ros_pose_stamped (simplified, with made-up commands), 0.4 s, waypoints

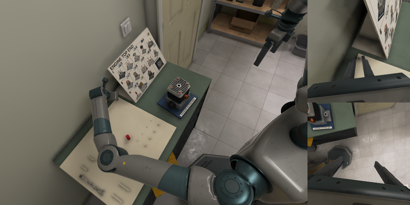R 354 -400 328, 0 0 -100, 0 -100 0, 128. L 840 289 67, 38 -33 -87, -65 -76 0, 24. Base. Camera 168 412 988, 44 -27 -86, -62 -78 -6
right_pose: {position: {x: 0.3539, y: -0.3996, z: 0.3277}, orientation: {x: 1.000, y: 0.000, z: -0.001, w: 0.000}}
right_gripper: {position: 0.1280}
left_pose: {position: {x: 0.8405, y: 0.2886, z: 0.0675}, orientation: {x: 0.905, y: -0.337, z: 0.242, w: 0.091}}
left_gripper: {position: 0.0243}
base: {forward: 0.0000, left: 0.0000, turn_left: 0.000}

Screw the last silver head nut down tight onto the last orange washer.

right_pose: {position: {x: 0.3535, y: -0.3998, z: 0.3278}, orientation: {x: 1.000, y: 0.000, z: -0.001, w: -0.001}}
left_pose: {position: {x: 0.8519, y: 0.2816, z: 0.0387}, orientation: {x: 0.905, y: -0.338, z: 0.241, w: 0.091}}
base: {forward: 0.0001, left: 0.0002, turn_left: 0.000}
